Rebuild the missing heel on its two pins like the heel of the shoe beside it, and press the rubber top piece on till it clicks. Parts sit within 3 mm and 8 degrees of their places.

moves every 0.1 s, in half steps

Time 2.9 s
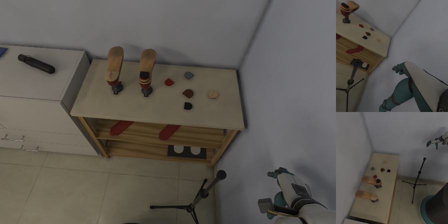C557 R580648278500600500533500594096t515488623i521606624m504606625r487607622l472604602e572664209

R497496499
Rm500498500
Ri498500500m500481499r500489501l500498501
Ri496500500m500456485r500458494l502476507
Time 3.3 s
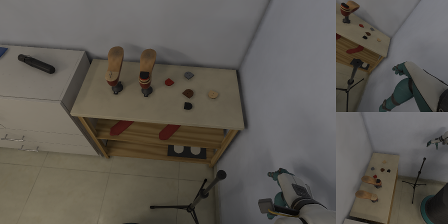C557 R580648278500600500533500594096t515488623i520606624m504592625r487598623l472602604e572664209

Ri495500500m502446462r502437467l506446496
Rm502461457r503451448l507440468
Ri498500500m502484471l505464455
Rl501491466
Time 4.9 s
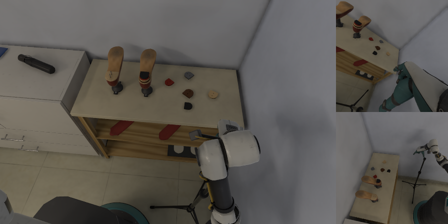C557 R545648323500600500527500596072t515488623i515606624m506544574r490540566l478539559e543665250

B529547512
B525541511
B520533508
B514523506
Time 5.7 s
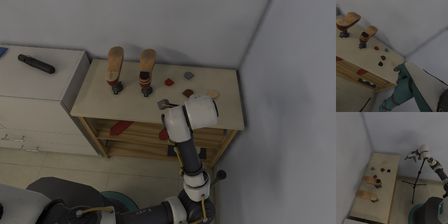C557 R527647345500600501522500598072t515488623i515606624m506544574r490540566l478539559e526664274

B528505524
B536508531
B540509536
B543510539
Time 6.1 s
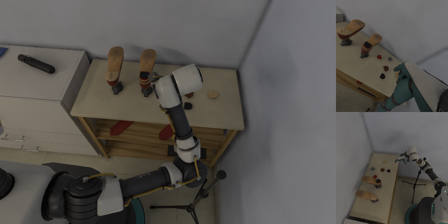C557 R516648375500600500512500599072t515488623i515606624m506544574r490540566l478539559e523665302

B543510538
B541509536
B536508533
B530507528
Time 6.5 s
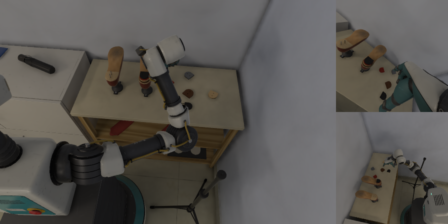C557 R503648404500600500502500600072t515488623i515606624m506544574r490540566l478539559e518664332

B522505520
B513502512
hold
hold
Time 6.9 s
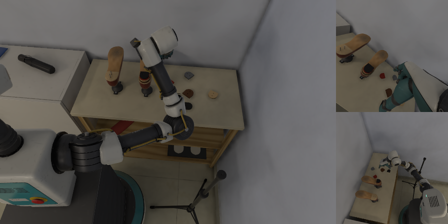C557 R499648412500600500499500600072t515488623i515606624m506544574r490540566l478539559e515664343

hold
hold
hold
hold
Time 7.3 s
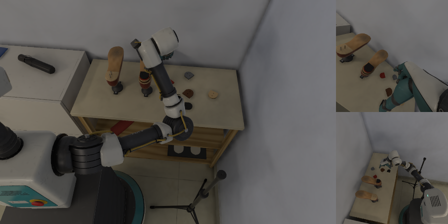C557 R499648411500600500499500600072t515488623i515606624m506544574r490540566l478539559e515665344

hold
hold
hold
hold
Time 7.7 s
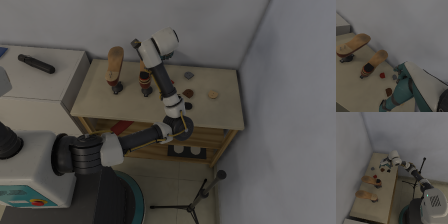C557 R499648411500600500499500600072t515488623i515606624m506544574r490540566l478539559e515664343

R509502514508500493500t500503501i500497501
R526510531517500483500t500512502i500489502
R543522550527500474500t500511501i500489501
R557528565534502465500t500512500i500489500
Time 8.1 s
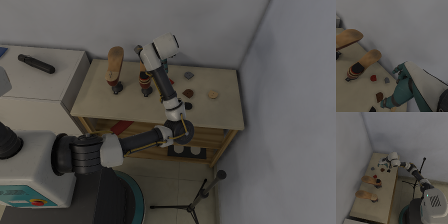C557 R507652420513598514498486599054t515499625i515594625m506544574r490540566l478539559e515667340

R566532572538502459500t500512501i500487501m500500499r500500499l501501499
R569536575541500456500t500502500i500497500m501500500r500501500l501500500
R572536570543498455500t501516499i501484499m500500499r500500499l500500499
R571534562543496455500t501531495i502470495m500500497r500500497l500500498
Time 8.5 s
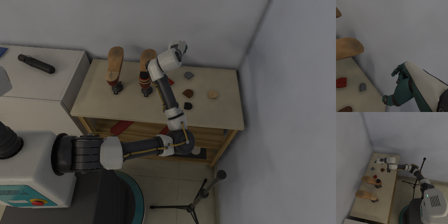C557 R523659436542581540489460591032t516514625i516578625m506544573r490540565l479539559e516674331

R570534554544492457500t499496500i499506500m500500501r500500501l500500501
R565532547543490459500
R554528534534490465500m500500502r500500502
R540522524525492474500t500493499
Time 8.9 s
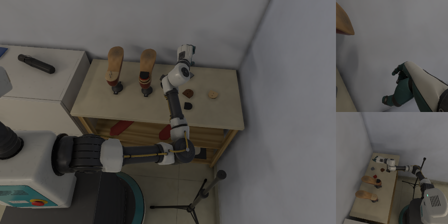C557 R537665446557554562471444577045t515506625i515589626m506543574r490540566l479539560e516679323

R526512512515494484500
R513506506509496490500
hold
hold
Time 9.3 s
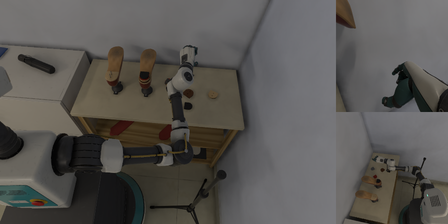C557 R540666447558547566465441573047t515505624i515589626m506543574r490540566l479539560e515682322

hold
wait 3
R497492497
hold
R497492497
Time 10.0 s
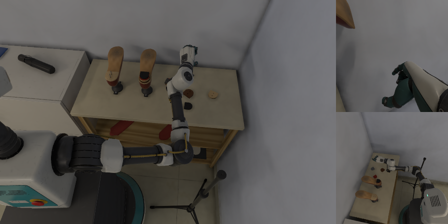C557 R540666447558547566465441573047t515505624i515589626m506543574r490540566l479539560e515681322

hold
hold
hold
R499496498501500497500
R505496496499500492500
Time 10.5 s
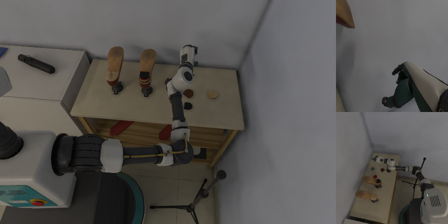C557 R540666447559547566465441573047t515505624i515589626m506543574r490540566l479539560e515681322

R514494493497498480500
R524490489494496464500
R529490486491494452500
R533490484489492438500
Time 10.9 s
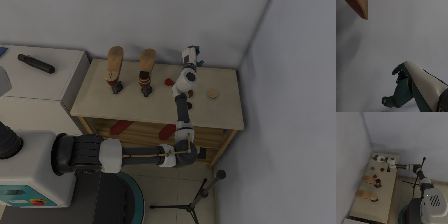C557 R546664445568532566448458574047t515505624i515589626m506543574r490540566l479539560e518676319

R531492485483488428500
R527496486477484417500
R521502486470476409500
R516514486461470403500
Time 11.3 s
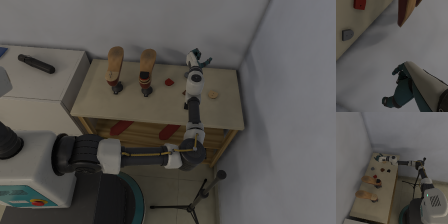C557 R552664443568501573427512568047t515505624i515589626m506543574r490540566l479539560e523665314

R512526485454464400500
R512542479447458398500
R513556472437454399500e508420510
R520566461430452404500
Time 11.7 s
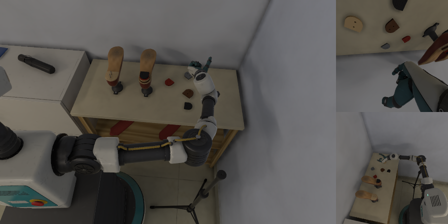C557 R554674440538494592449582526047t515505624i515589626m506543574r490540566l479539560e526647314

R534574447421450409500
R542562438417450417500
R550552427415454422500
R557536420416460430500
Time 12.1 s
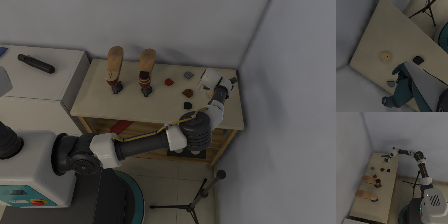C557 R563690426512537592508592462047t515505624i515589626m506543574r490540566l479539560e525631321

R561516421417466440500
R561498425420472448500
R555484434429478455500
R546474443438484463500
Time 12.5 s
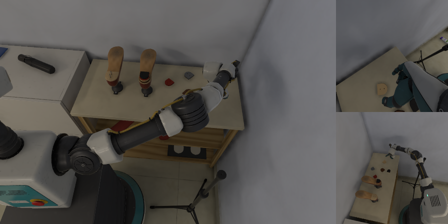C557 R577691411517576563547550427047t515505624i515589626m506543574r490540566l479539560e520620331

R535468454449490469500
R526468465460494476500
R517474475471496483500
R507484485481498490500
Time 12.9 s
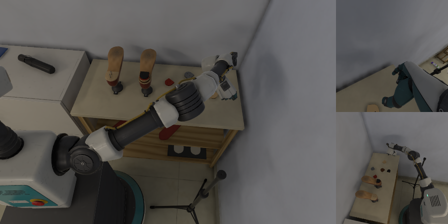C557 R583686404528586542557521420047t515505624i515589626m506543574r490540566l479539560e516616338

hold
R499494496
hold
hold
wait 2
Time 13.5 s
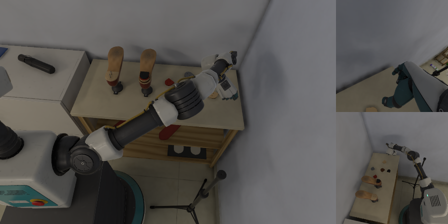C557 R583686403529587540557519420047t515505624i515589626m506543574r490540566l479539560e516616339

R494498496
hold
hold
hold
B502500503
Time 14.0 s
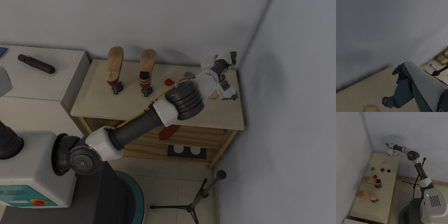C557 R583686403528587540557519420047t515505624i515589626m506543574r490540566l479539560e516616339

B510500515
B522499530
B531499543
B536500550
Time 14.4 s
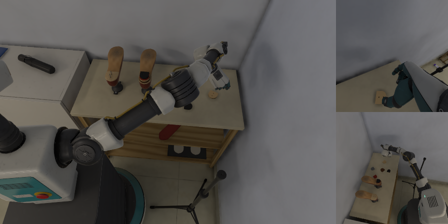C557 R574686425525587543563520425047t515505624i515589626m506543574r490540566l479539560e512616356

B535500549
B529500540
B518500525
B506500510
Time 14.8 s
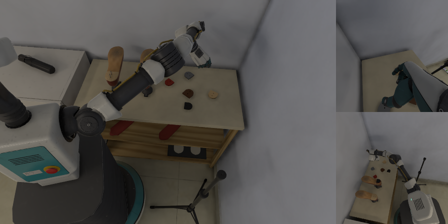C557 R556687460520587545571518432047t515505624i515589626m506543574r490540566l479539560e504615381

hold
hold
hold
hold
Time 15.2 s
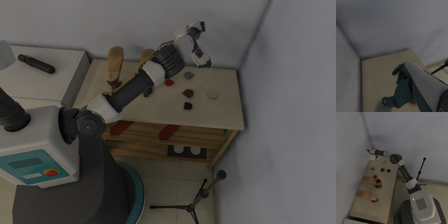C557 R556686457520587546571519433047t515505624i515589626m506543574r490540566l479539560e504616381

hold
hold
hold
hold
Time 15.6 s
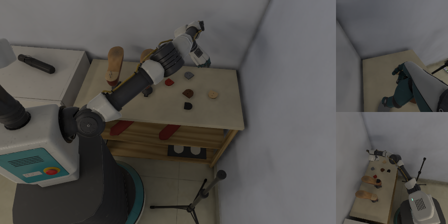C557 R556686459520587545572519433047t515505624i515589626m506543574r490540566l479539560e504616382

hold
R491510486494498502500
R482524474484494503500
R475542460477490506500
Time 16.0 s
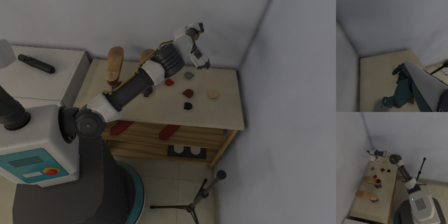C557 R555689456518589541573516433047t515505624i515589626m506543574r490540566l479539560e504616382

R469556449471488508500
R461566439465486510500
R458572434464484511500
R460570436464482511500
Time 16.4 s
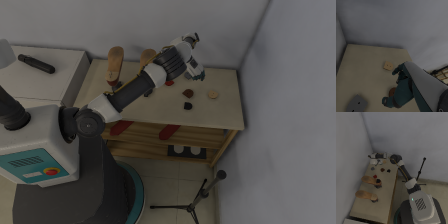C557 R547704444508598520578506438047t515505624i515589626m506543574r490540566l479539560e506619380

R464562441469484509500
R472546451475488507500
R478532463483492506500
R486518478489494504500
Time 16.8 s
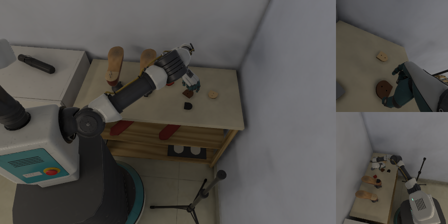C557 R541715434502600502584500446047t515505624i515589626m506543574r490540566l479539560e507623381

R491508486
hold
hold
hold
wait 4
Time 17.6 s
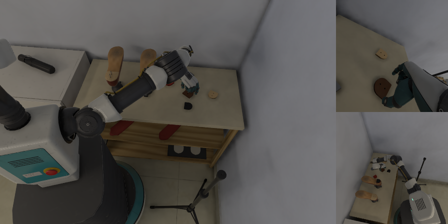C557 R540717432501600500585499447047t515505624i515589626m506543574r490540566l479539560e507623381

R501514504
R503532508498502501500
R502536506
R501528502
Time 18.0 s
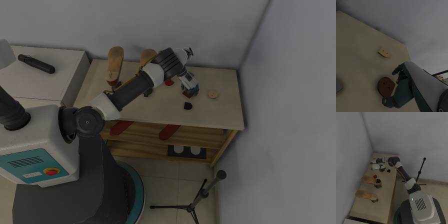C557 R541722434501600499584499446047t515505624i515589626m506543574r490540566l479539560e503625386

R499518498
R499508496
hold
hold
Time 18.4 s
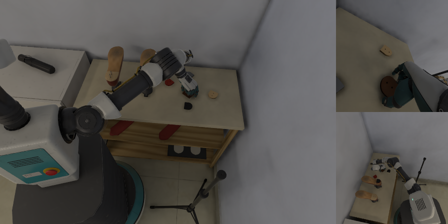C557 R541725434501600499584499446047t515505624i515589626m506543574r490540566l479539560e502627388

hold
Rt500507500i500497499
Ri500497500
Ri500495500
Ri501494500
Rt501505500i501495500
Rt501500500i501495500
Ri500494500
hold
Ri500494500
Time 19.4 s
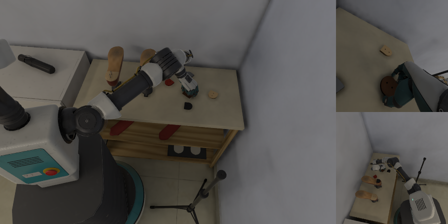C557 R541725434501600499584499446040t515507624i515582625m506543574r490540566l479539560e502627388

hold
Ri500495500
Ri500495500
Ri500495500
Ri500495500
Ri500499500
Rt501503500i501499500m500500499r500500499l500500499
hold
Ri501498500m500500499r500500498l500500499
Rm500500499
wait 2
R499498496
R499496496
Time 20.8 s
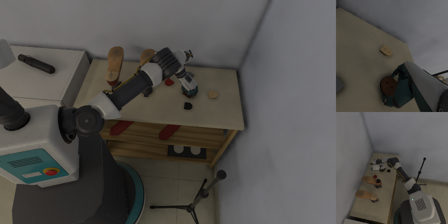C557 R541725434501600499584499446038t515508624i515580625m506544573r490540564l479539559e502627388

R499492496
R497484497l500500499
R494462496502502499500t500502500
R486440496503508501500
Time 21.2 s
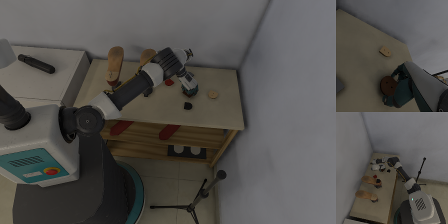C557 R541722434501600499584499446038t515508624i515579625m506544573r490540564l478539558e503625386

R461418497503526501500
R435408497503546503500
R417406500505558502500
R408410499506562504500
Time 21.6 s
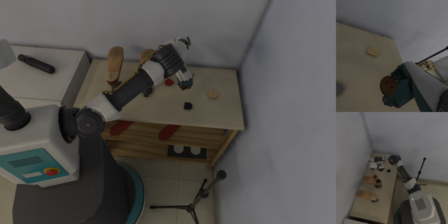C557 R529705434500600503565502424037t515509624i515579625m506544573r490540564l478539558e503617383

R404412498506564504500
R404414498504566505500
R404416498504566505500
R402420499505564507500
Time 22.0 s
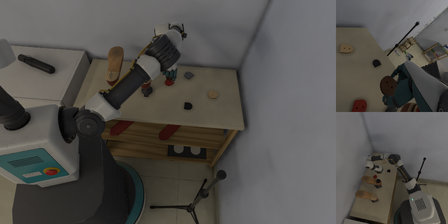C557 R510687435499600507524507403037t515509624i515579625m506544573r490540564l478539558e499609383

R398422500505564507500
R398426500502566506500
R394432501502566506500
R393438504502566506500
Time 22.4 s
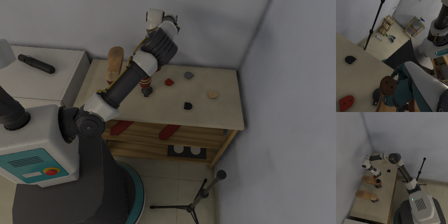C557 R489672435500600510478510403037t515509624i515579625m506544573r490540564l478539558e496602382

R391442505500566506500
R391444505501564508500
R391446505499564509500
R390446507498566507500
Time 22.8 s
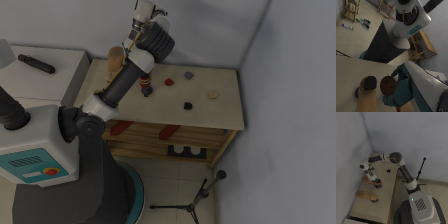C557 R466661437501600510437508423037t515509624i515579625m506544573r490540564l478539558e493596379

R393448508498564507500
R398450506496562508500
R415458505496552508500
R436468504498540505500
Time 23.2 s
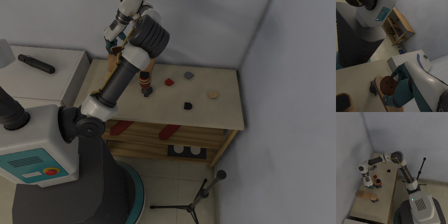C557 R446651438500600507410503456037t515509624i515579625m506544573r490540564l478539558e489589376

R458478502499526504500
R475488502501516502500
R489494500
R496496499501502502500
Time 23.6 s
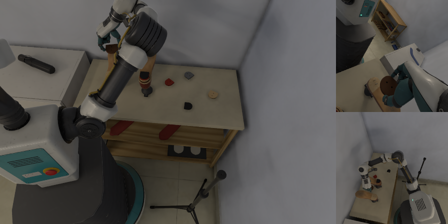C557 R441649439500600506405502468037t515509624i515579625m506544573r490540564l478539558e488586375

hold
hold
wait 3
R499498496
hold
